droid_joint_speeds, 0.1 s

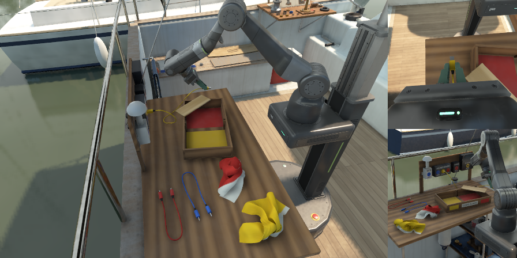R joints 23 60 63 -12 96 159, 469 -294 92, -65 6 -75, 1 100 7, 14. Torso joints 500. Base. Camera 674 789 765, -9 -74 -66, -98 17 -5

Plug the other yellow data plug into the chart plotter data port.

[0.00, -0.23, 0.11, 0.20, -0.36, -0.92, 1.00, 0.001, 0.000, 0.000, 0.00]
